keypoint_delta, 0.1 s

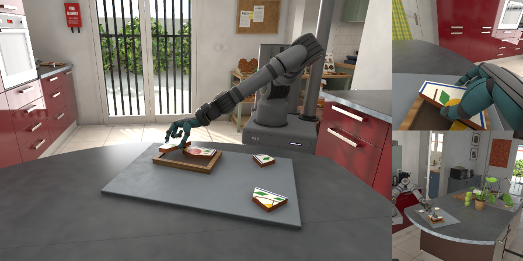R -73 341 801, -42 74 -52, -81 -4 59, 29, tips 13 10 104, 13 65 105, 5 37 53. Base. Camera 401, 0 35 94, 100 -1 0

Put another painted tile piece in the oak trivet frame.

R500501501485500510511501492t501510499i501490499m500500500 B500500500
